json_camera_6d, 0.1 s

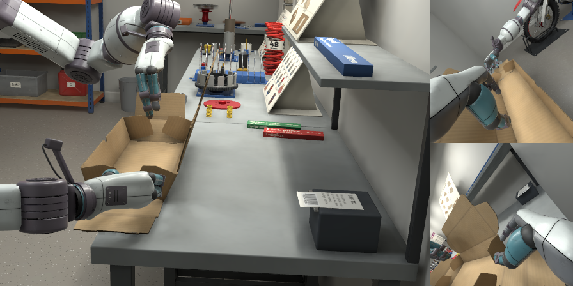R -150 73 1148, 7 -6 100, 100 5 -7, 19, tips 21 31 153, 22 87 155, 8 54 92. L -154 -89 1414, 7 97 25, 7 -25 97, 41, tips 21 -16 153, 21 -101 155, 8 -54 93. Base. Camera 1221, 4 -96 -29
{"right": {"position": [-0.150, 0.073, 1.148], "rotation": [0.048, -0.997, -0.067, 0.997, 0.052, -0.065], "gripper": 0.019, "thumb": [0.021, 0.031, 0.153], "index": [0.022, 0.087, 0.155], "middle": [0.008, 0.054, 0.092]}, "left": {"position": [-0.154, -0.089, 1.414], "rotation": [-0.995, 0.051, 0.087, 0.071, -0.252, 0.965], "gripper": 0.041, "thumb": [0.021, -0.016, 0.153], "index": [0.021, -0.101, 0.155], "middle": [0.008, -0.054, 0.093]}, "base": [0.000, 0.000, 0.000]}

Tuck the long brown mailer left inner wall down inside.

{"right": {"position": [-0.158, 0.066, 1.145], "rotation": [0.048, -0.995, -0.086, 0.997, 0.053, -0.056], "gripper": 0.022, "thumb": [0.022, 0.029, 0.153], "index": [0.022, 0.089, 0.155], "middle": [0.008, 0.054, 0.092]}, "left": {"position": [-0.153, -0.118, 1.463], "rotation": [-0.997, 0.015, 0.079, 0.075, -0.184, 0.980], "gripper": 0.034, "thumb": [0.022, -0.023, 0.153], "index": [0.022, -0.096, 0.155], "middle": [0.008, -0.054, 0.092]}, "base": [0.000, 0.000, 0.000]}
